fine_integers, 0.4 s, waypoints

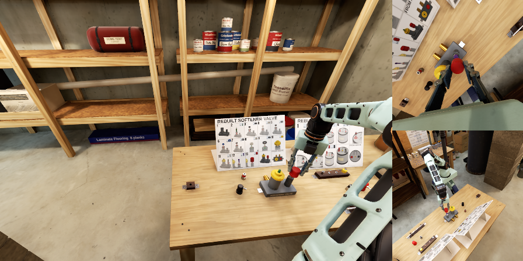R 454 -359 167, 0 0 -100, -57 -82 0, 36. Base. Camera 8 128 697, 83 -7 -56, -8 -100 0
45400,-35943,16681,29957,-9413,-12,3567,0,0,0

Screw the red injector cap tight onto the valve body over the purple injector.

46910,-36989,15036,29948,-9410,-8,0,-13,12,0
